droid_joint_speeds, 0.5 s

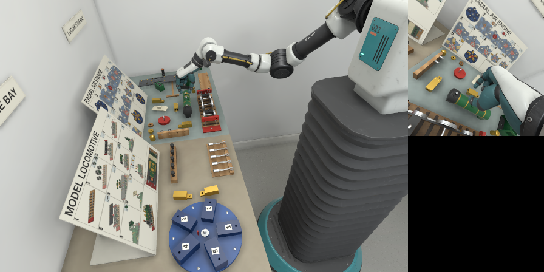R joints 24 31 84 33 -65 -2, 573 -432 981, 12 2 -99, 99 -2 12, 12, tips 15 28 124, 15 66 125, 7 44 74, -10 40 66, -21 39 59. Torso joints 449. Base. Camera 558 527 1553, -4 -74 -67, -99 12 -8

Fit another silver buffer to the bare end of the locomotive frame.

[0.13, -0.41, -0.09, -0.39, 0.10, 0.02, 0.88, 0.000, 0.000, 0.000, 0.000, 0.000, 0.000, 0.000, 0.000, 0.000, 0.000, 0.000, 0.000, 0.000, 0.000, 0.000, 0.000, 0.000, 0.000, 0.000]
